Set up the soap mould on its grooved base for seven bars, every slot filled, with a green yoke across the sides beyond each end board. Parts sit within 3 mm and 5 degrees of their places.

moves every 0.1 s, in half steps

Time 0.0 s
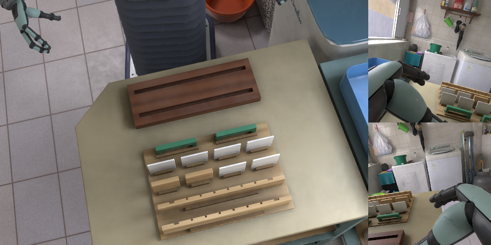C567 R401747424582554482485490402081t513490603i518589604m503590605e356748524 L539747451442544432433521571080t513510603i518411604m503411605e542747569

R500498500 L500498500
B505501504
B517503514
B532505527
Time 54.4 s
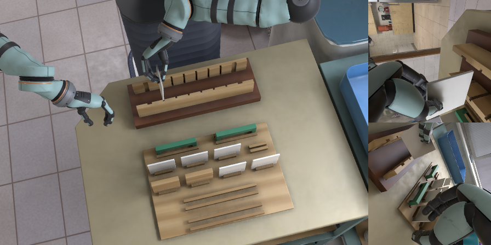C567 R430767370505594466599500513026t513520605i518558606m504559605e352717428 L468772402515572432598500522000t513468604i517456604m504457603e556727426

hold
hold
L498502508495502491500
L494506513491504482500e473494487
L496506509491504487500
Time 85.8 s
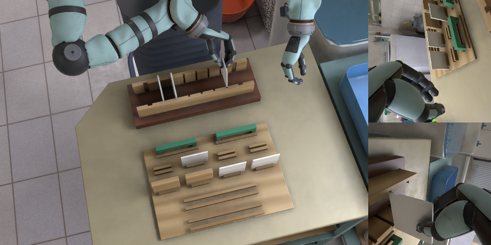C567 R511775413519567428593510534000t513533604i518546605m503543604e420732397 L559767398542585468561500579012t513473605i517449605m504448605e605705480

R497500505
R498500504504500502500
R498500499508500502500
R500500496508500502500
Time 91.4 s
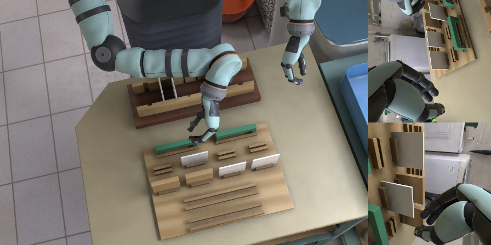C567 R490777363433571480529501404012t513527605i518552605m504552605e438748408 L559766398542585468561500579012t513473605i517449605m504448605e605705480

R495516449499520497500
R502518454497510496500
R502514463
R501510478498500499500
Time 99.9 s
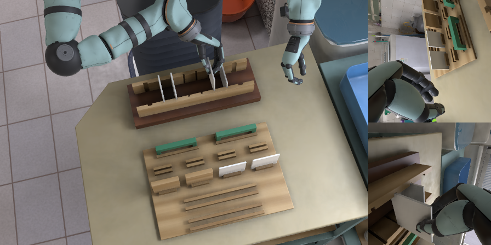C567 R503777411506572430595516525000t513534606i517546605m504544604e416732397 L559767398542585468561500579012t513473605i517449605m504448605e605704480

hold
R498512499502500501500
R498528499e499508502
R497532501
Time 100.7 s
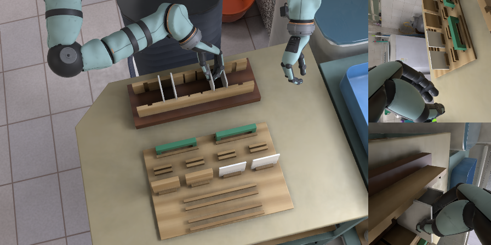C567 R503786410506572431595517525000t513534606i517546605m504544604e416736399 L559766398542585467561500579012t513473605i517449605m504448605e605705480

hold
Rt498501497i501496499m499500499
Rt496496497i502495498
Rt497497499i501495499
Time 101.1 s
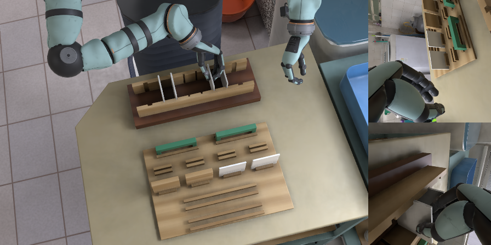C567 R503786411506572431595517526001t512531604i518545605m503544604e416736399 L559767398542585468561500579012t513473605i517449605m504448605e605705480

Rt500501500i499498499
Rt502503502i498501500m500500501
Rt502502501i499502500m500502501
Rt502500501i499503500m500503501
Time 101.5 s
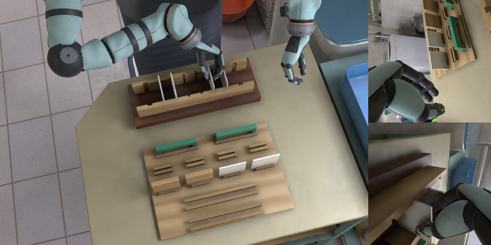C567 R503786411506572431595517525003t513531606i517547605m503545604e416736399 L559766398542585467561500579012t513473605i517449605m504448605e605705480

Rt501499500i500503500m500503500
Rt501494499i500506500m500507500
Rt500495499i500506500m500509501
Ri501504500m501510501
Rt499499499i501500500m501511502
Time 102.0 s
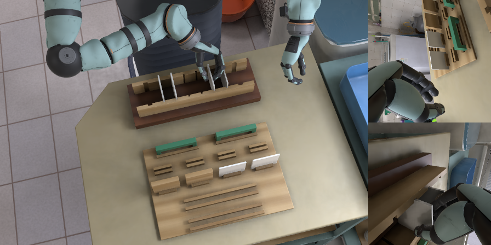C567 R502786410506572431595516525012t513526605i517553605m503548603e415736399 L559766398542585467561500579012t513473605i517449605m504448605e605705480

R502496501m501511502
R501480503m501511503
R502462501m501511502
R495450491500508500500m500504501
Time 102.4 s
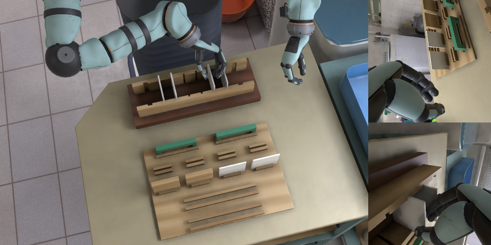C567 R503782410506572431595516526016t513526604i518552605m504559606e415734398 L559767398542585468561500579012t513473605i517449605m504448605e605705480

R486448478501516498500m499495499
R479466466502526496500m499492499
R476486453503534495500
R475496449501536494500
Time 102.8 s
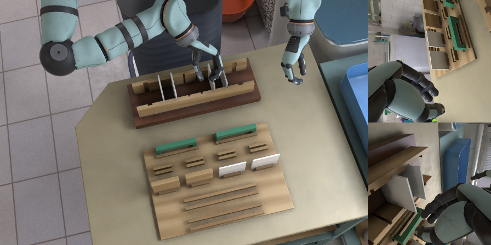C567 R499775403495574432599513508013t513526604i518552605m503553605e413731397 L559766398542585467561500579012t513473605i517449605m504448605e605705480

R475498451501536494500e488506503
R475498451501536494500e488504501
R475498451501536494500e489506504
R475496451501536494500
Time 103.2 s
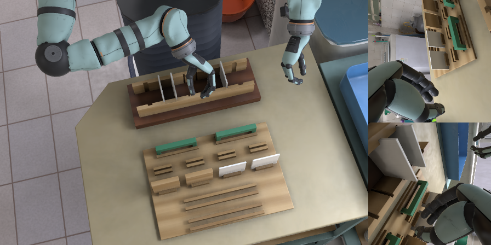C567 R493776391481575437598509481013t513526604i518552605m503552605e410733397 L559767398542585467561500579012t513473605i517449605m504448605e605704480

R475496451501536494500
R475498451503536495500
R475498451503536495500
R475498451501536494500
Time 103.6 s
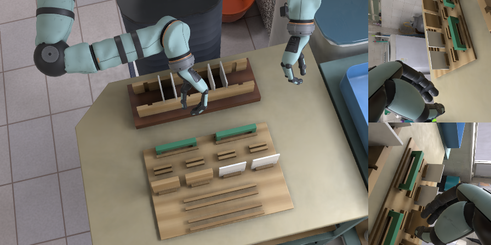C567 R487776380468577446589506455013t513526604i518552605m503552605e408734398 L559767398542585468561500579012t513473605i517449605m504448605e605704480

R475498451501536494500
R475498451501536494500
R475496451501536494500
R475496449501536494500e505498498
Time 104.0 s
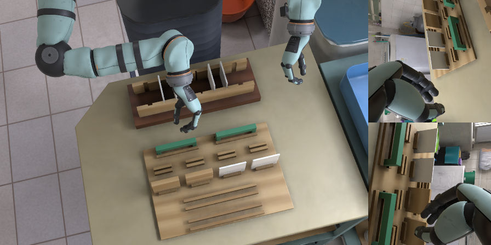C567 R482776369458580457573503432013t513526604i518552605m503552605e409736399 L559766398542585467561500579012t513473605i517449605m504448605e605704480

R474496448501534494500e508494497
R474496448501534494500e510498498
R473498450501536494500e512500499
R473498450501536494500
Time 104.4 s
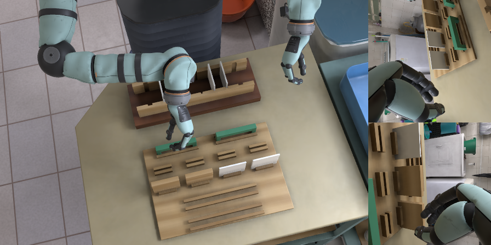C567 R476776357452583471552501415013t513526604i518552605m503552605e411735398 L559767398542585468561500579012t513473605i517449605m504448605e605704480

R474496448501536494500
R474500446501534494500
R478506443501532494500
R487512443500522496500
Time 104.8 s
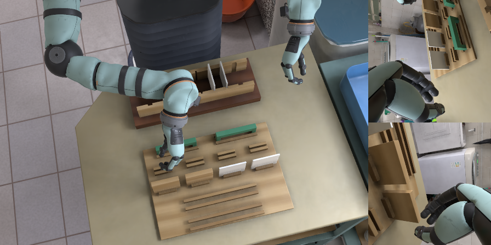C567 R471777345450585486528501404013t513526604i518552605m503552605e415735398 L559766398542585468561500579012t513473605i517449605m504448605e605704480

R497518450499512497500
R503518461
R504514473498500499500
R501506487
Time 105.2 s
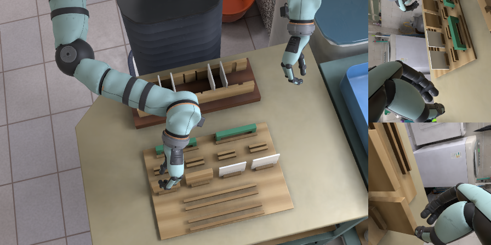C567 R471782336450586489521501402013t513526604i518552605m503552605e422734398 L559767398542585468561500579012t513473605i517449605m504448605e605704480

hold
R497496501
hold
R497498501t500496500i500504500m500504500
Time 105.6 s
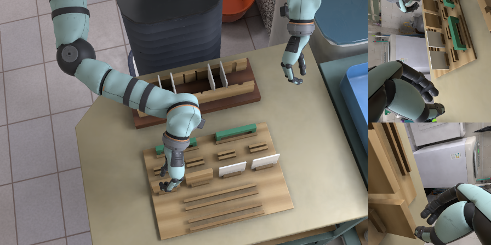C567 R471782336450586489522500402013t513526604i518552605m503552605e422734398 L559766398542585467561500579012t513473605i517449605m504448605e605704480

R497504501t500494500i500506500m500506500
R498512504
R498516504
R497518501
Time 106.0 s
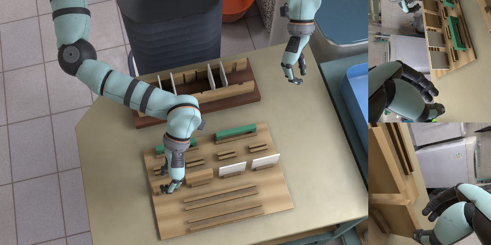C567 R471785336450586489522500402024t512521604i518557605m503558605e422735399 L559767398542585468561500579012t513473605i517449605m504448605e605704480

R497518501
R498518504
R498518504
R497516501
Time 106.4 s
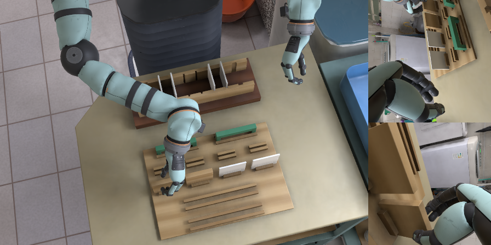C567 R471789336450586489522500402025t512521604i518558605m503558605e423737400 L559766398542585468561500579012t513473605i517449605m504448605e605704480

R497508501
hold
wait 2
Rt501510501i500492501m500491501
hold
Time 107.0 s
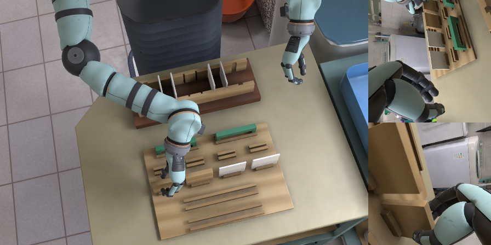C567 R471791336450586489522500402022t513522604i518557605m503557605e424738400 L559766398542585467561500579012t513473605i517449605m504448605e605704480

Rt501509500i500492500m500491500
Ri500495499
Rt500504499i500496499m500495499
Rt500506498i499494499m500494498
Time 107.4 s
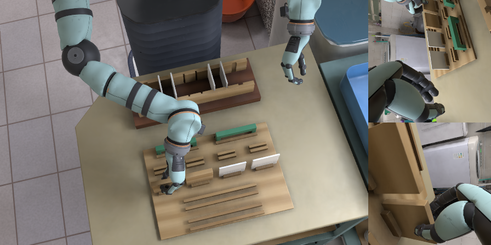C567 R471791335450586489522500402009t513528605i518550606m503550606e424738400 L559767398542585468561500579012t513473605i517449605m504448605e605704480

Rt500509497i499493498m501493497
Rt500511496i499492498m501492496
Rt500514495i500492497
Rt500516494i500492497
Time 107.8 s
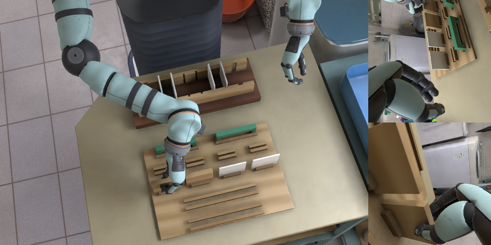C567 R471791335450586489522500402007t513528605i517548606m504548605e424738400 L559767398542585468561500579012t513473605i517449605m504448605e605704480

hold
hold
R498476504e496486494
R498454504500498500500
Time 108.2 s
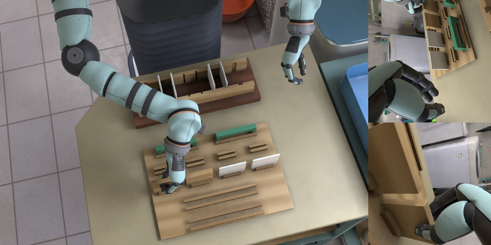C567 R471789336450586488522500403007t513528605i518548606m504548605e423736399 L559767398542585468561500579012t513473605i517449605m504448605e605704480

R497432507500488500500
R494418513500478500500
R491426524500470500500
R490442535500466500500
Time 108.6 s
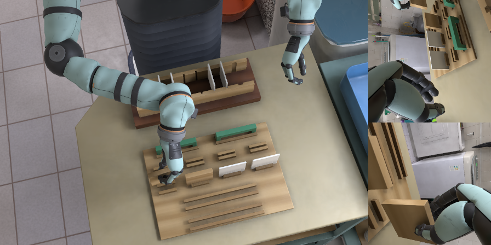C567 R471774338452586481537499407007t513528605i518548606m504548605e414731397 L559766398542585467561500579012t513473605i517449605m504448605e605704480

R488464545500464500500
R486482553502462501500e436488505
R486490558502462501500
R485496559502462501500
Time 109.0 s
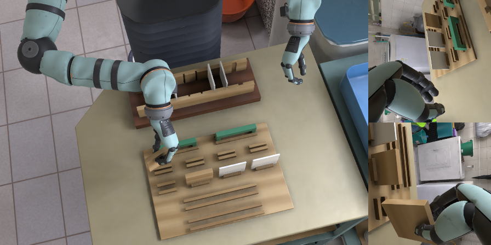C567 R469769348459585468562499421007t513528605i518548606m504548605e399729398 L559766398542585467561500579012t513473605i517449605m504448605e605704480

R485498559502462501500
R484498559503462499500
R486496558501462498500
R486496558500462500500
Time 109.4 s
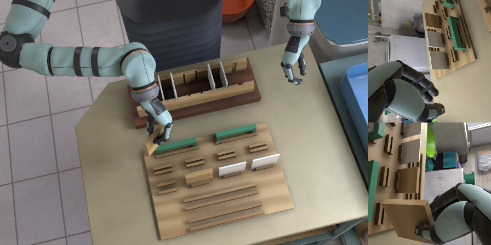C567 R466769361471586457582499442007t513528605i518548606m504548605e386728402 L559766398542585467561500579012t513473605i517449605m504448605e605704480

R485498559502464501500
R485498559502462501500
R485498559500462500500
R485498559501462498500
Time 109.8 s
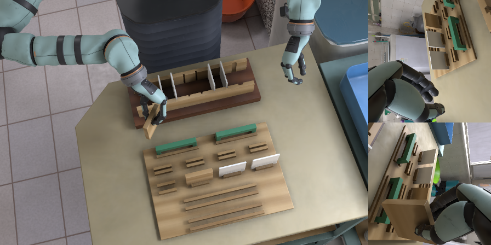C567 R464769373483585450595500467007t513528605i518548606m504548605e375725407 L559766398542585467561500579012t513473605i517449605m504448605e605704480

R483502560503462499500
R483502560502462501500
R483502560500462500500e461474526
R483502560500462500500e464470525
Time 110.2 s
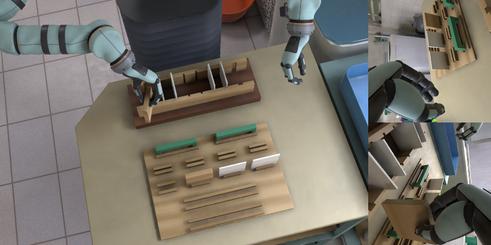C567 R461769386498585448600500496007t513528605i518548606m504548605e366721413 L559766398542585467561500579012t513473605i517449605m504448605e605704480

R485504559502462501500
R484506557503466499500
R487510547503476499500
R491510533500486500500
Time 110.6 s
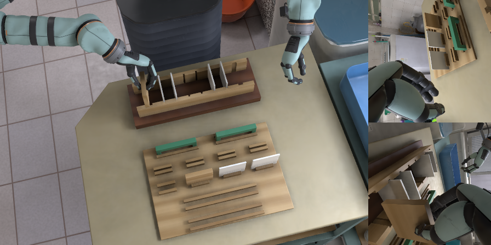C567 R458771398510586449598500519007t513528604i518548606m504548605e360717418 L559766398542585467561500579012t513473605i517449605m504448605e605705480

R496506518
R499500506502498501500
hold
R499498502
